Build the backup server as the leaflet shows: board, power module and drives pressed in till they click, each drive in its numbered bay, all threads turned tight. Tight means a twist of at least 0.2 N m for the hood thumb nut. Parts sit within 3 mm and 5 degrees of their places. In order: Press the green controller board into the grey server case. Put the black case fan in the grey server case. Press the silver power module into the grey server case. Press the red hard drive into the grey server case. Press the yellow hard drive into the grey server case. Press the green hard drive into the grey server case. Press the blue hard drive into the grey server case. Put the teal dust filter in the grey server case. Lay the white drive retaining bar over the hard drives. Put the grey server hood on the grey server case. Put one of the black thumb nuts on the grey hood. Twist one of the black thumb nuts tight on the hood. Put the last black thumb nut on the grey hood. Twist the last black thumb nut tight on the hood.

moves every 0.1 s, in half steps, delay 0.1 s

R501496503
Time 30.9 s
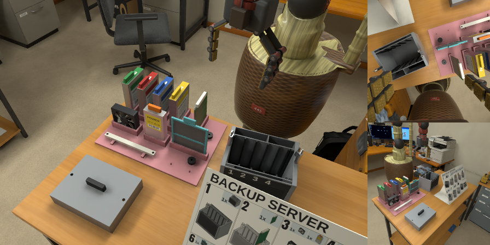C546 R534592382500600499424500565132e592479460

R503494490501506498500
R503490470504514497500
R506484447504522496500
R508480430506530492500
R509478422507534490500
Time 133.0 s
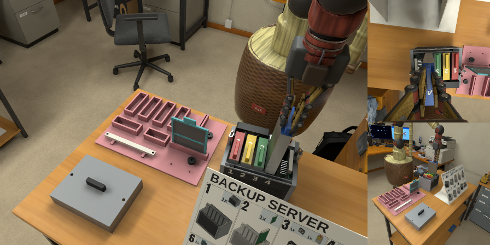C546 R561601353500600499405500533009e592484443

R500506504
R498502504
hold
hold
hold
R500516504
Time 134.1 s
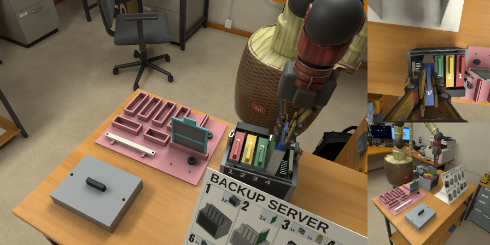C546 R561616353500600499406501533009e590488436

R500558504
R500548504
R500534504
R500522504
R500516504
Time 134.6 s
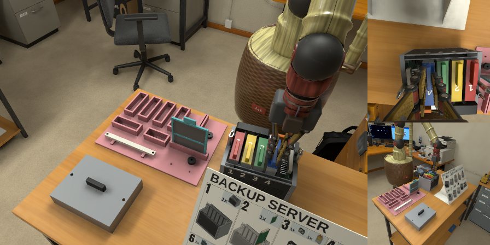C546 R561633353500600499406501533009e587494429

R500518504
R500526504
R500534504
R500534504
hold
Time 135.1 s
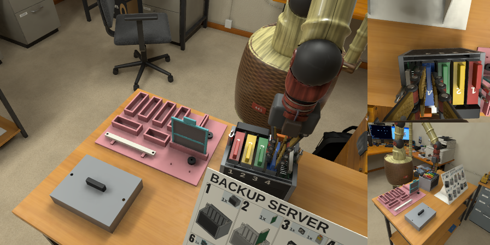C546 R561634353500600499406500533010e586495426

R499532506
hold
R499526506
R499506506
R499486506
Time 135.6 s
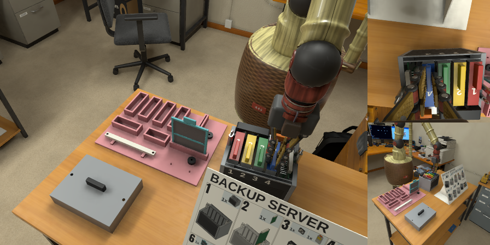C546 R561635353500600499406501533010e586495426

R499480506
hold
hold
R499484506498500499512
hold
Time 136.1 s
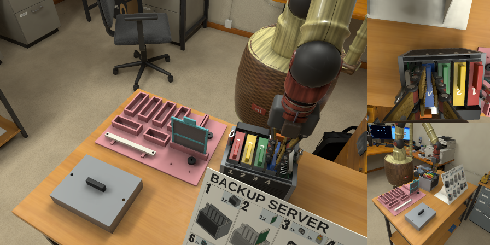C546 R561635353500600499406501533009e587494428

hold
hold
hold
hold
hold
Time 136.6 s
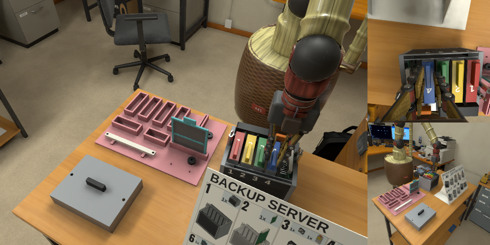C546 R561633354501600498406501533022e587494429

hold
hold
hold
hold
hold
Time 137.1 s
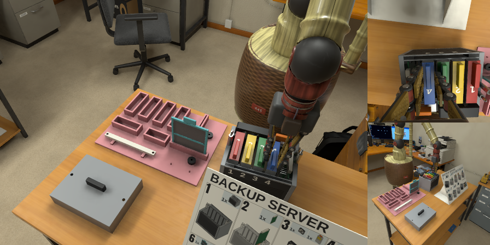C546 R561633353501600498406501533022e587494428

R499470502
R496446504500502500504
R484438514499514502500
R472452526500528500500
R463470529501536498500
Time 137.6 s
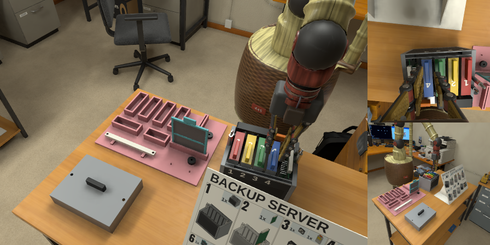C546 R559625354500600498407501537023e588490433

R460486527500538500500
R462494528502538501500
R463494529502538501500
R463492531500538500500
R463494531500538500500
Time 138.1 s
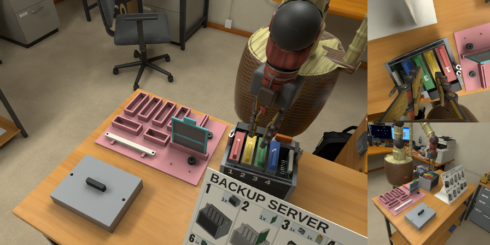C546 R549621361500600499425501566026e586489438

R462494532500538500500
R463494531502538501500
R463494531502538501500
R462494528500538500500
R463494531500538500500
